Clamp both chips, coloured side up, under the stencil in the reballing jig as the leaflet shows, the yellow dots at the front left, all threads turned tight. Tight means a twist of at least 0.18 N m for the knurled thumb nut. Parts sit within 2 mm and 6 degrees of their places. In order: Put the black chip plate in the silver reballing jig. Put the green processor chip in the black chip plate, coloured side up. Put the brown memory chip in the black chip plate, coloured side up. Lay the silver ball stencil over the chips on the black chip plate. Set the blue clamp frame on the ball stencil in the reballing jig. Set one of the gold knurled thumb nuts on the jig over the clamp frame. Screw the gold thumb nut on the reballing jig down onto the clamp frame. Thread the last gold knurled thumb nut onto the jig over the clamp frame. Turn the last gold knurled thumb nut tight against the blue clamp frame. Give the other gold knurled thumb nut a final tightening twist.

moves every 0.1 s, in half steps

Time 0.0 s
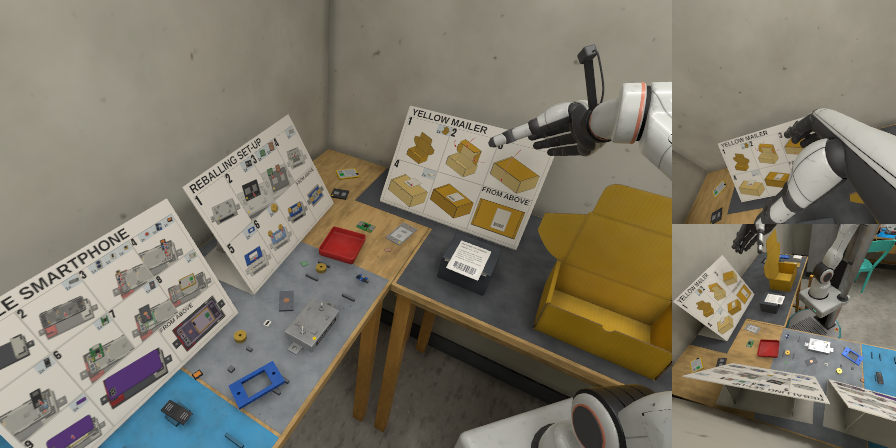C540 R601599449443560556576512564136t521485675i530648677m506649678r482650673l460647646e623583289

hold
Ri499500500m500498500
Ri497500500m500473498r500485502l500497502
Ri494500500m501437479r501441491l502469509
Ri493500499m502422446r502416458l509424494
Rm503443438r503428424l511413455
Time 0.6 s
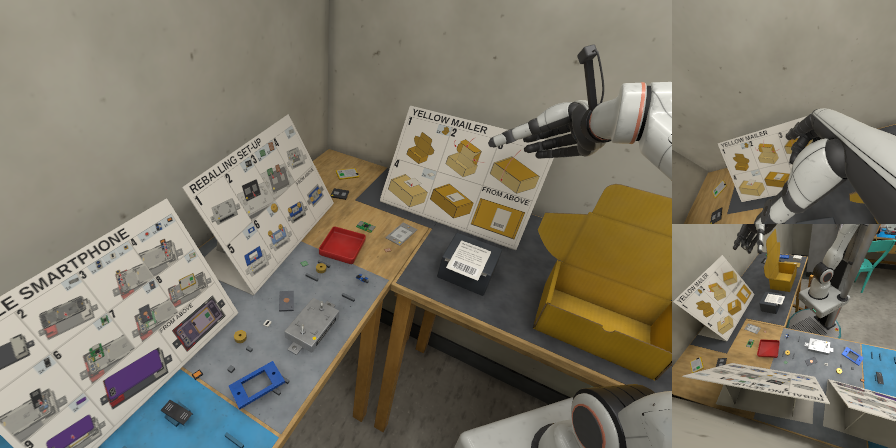C540 R601599449443560556576512564104t521484675i523646677m507574641r484575648l466591651e623583289

Rm502475455r501466432l506444432
Rm501495482r501493463l502483450
Rm500498491r501500491l501500480
Ri499501500m500500494r501500498l501501494
R496504501499500496500t500506501i499496500l501501495
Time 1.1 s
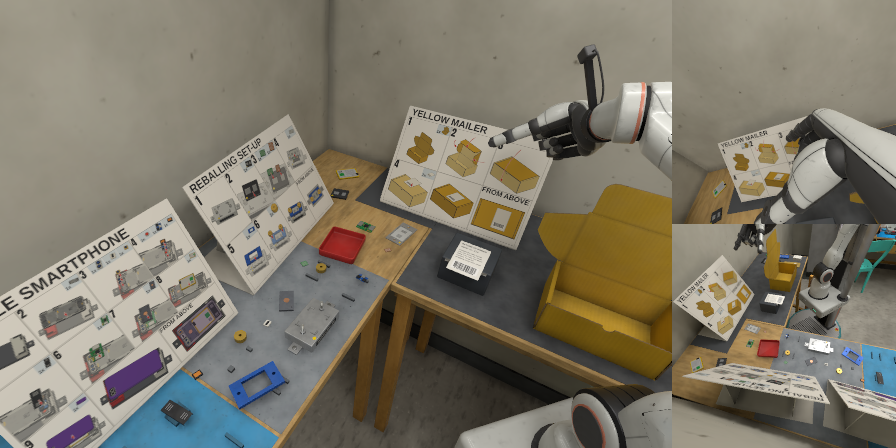C540 R601599449444560556576512564097t521484675i521644678m508562607r486557595l470554587e623583289

R490510503496500488500t500511501i500490500
R478514505491500476500t500513501i500488500
R468512508488500466500t500513500i500489500
R454514513487498457500t500512500i500488500
R440518521486496450500t500513500i500488500
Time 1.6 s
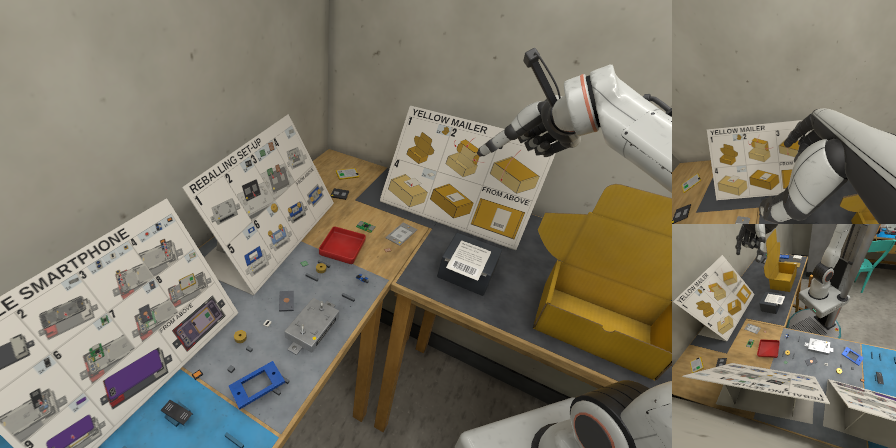C540 R594604451464579549577495564068t522504676i521625678m509562606r486557594l470555585e628580298

R419526533488492449500t500513500i500489500
R402532544493488455500t500512500i500488496
R397540553500484467500t500510499i500488489
R401544558503480485500t500509494i501488482
R404546563503478495500t500510487i501494487
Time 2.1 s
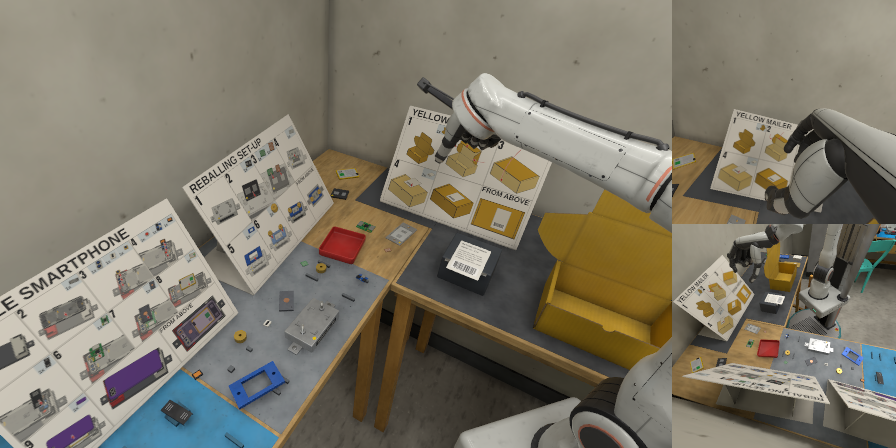C540 R572613463486589544565475572042t522520675i522606667m509562606r486557594l470555585e621576323

R407544566506478498500t500509485i501497491
R411544568507478499500t500504491i501498495
R413546571508480501500t501504490
R416548574507482502500t502506493i501496498
R417550576506482501500t501502495i500500499
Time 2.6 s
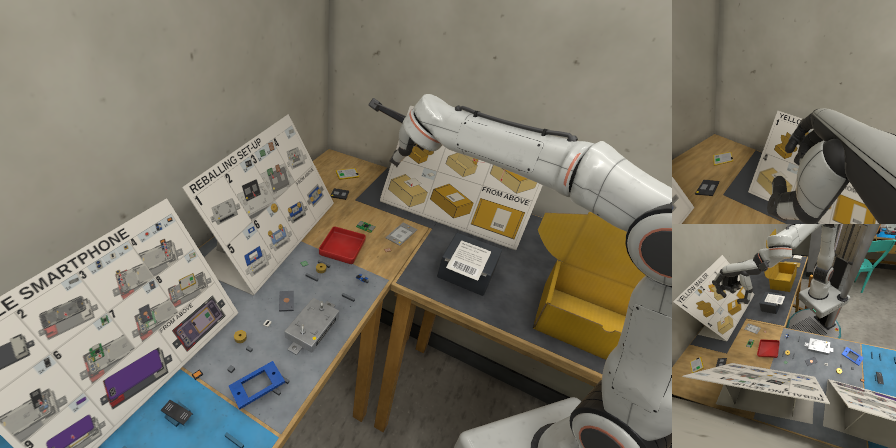C540 R544626483480587544549470582027t523533656i524600656m509562606r486557594l470555585e608578341

R421552577501482502500
R425556579497482502500t500499499
R431556577491484502500
R436554571486486501500
R444554565484486500500
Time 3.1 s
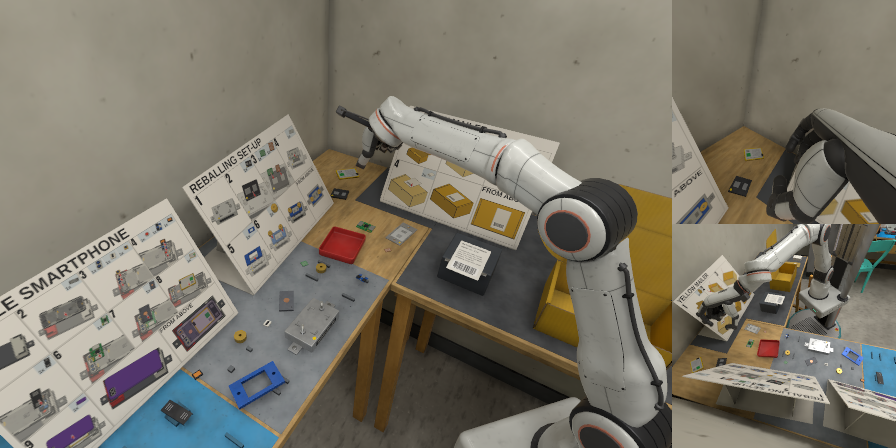C540 R524642503476592532536478591028t523532654i523601656m509562606r486557594l470555585e593590363

R455552559483488498500
R463548550483490498500
R469546542484492500500
R474546535487494500500
R478546530487494500500
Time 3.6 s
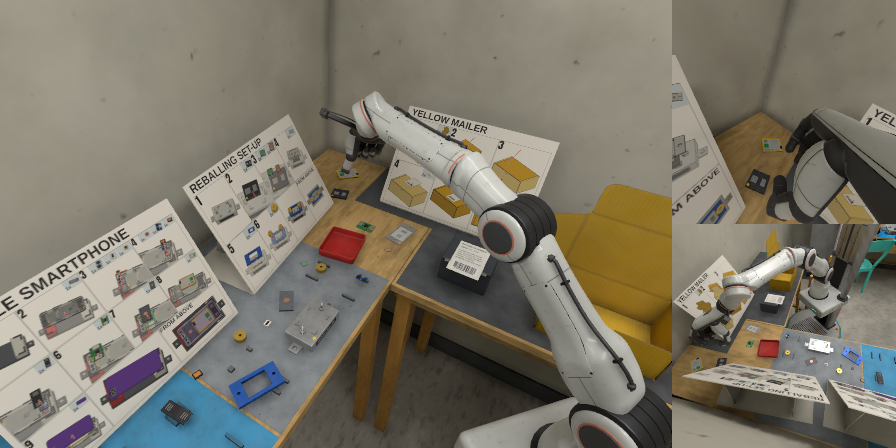C540 R514656514477596515528492596028t523532654i523601656m509562606r486557594l470555585e581611384

R483548524489494499500
R488552520492496499500
R491550512494498499500
R496546508
R500532503
